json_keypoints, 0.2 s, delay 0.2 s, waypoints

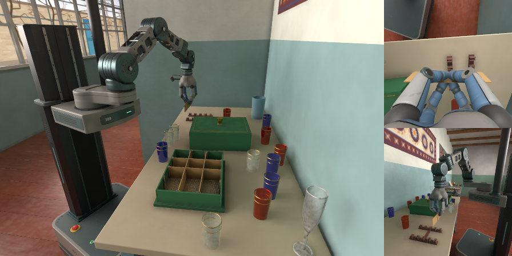R 205 524 129, 0 1 -100, 41 91 1, 4, tips 0 -11 157, 12 0 157, 0 12 157, -12 0 157. Base. Camera 933 -508 481, -52 76 -39, 83 56 -2
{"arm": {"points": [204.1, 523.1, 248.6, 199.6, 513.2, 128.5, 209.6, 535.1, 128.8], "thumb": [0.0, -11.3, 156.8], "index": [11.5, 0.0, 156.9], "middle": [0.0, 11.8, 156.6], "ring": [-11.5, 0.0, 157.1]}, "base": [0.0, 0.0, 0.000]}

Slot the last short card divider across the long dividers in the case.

{"arm": {"points": [235.8, 479.7, 265.0, 231.5, 471.0, 144.9, 241.5, 488.3, 145.0], "thumb": [0.0, -1.1, 151.1], "index": [-5.2, 0.0, 147.0], "middle": [0.0, -4.9, 146.7], "ring": [6.2, 0.0, 146.3]}, "base": [0.1, 0.0, 0.000]}
